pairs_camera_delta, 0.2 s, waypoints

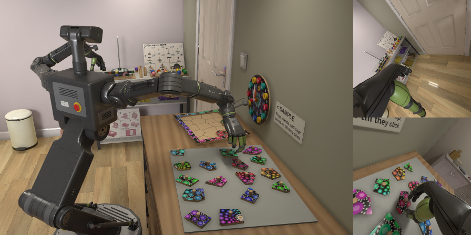R 264 132 1366, 0 92 40, 38 37 -85, 25, tips 15 27 125, 24 67 126, 7 67 125, -10 40 66, -21 39 60. L -495 -291 1950, 0 92 40, -49 35 -80, 96, tips 15 12 123, 21 -106 124, 4 -106 125, -13 -107 122, -28 -104 102. Base. Camera 748, 0 -92 -40

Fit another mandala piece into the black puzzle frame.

R: position x=-29 y=+22 z=-51 rotation rx=+0.0 ry=+4.1 rz=+1.9 grip=-1 thumb thumb_x=+0 thumb_y=+0 thumb_z=+0 index index_x=+0 index_y=+0 index_z=+0 middle middle_x=+0 middle_y=+0 middle_z=+0 little little_x=+0 little_y=+0 little_z=+0 | L: position x=+0 y=+0 z=+0 | base forward=+0 left=+0 turn_left=+0.0
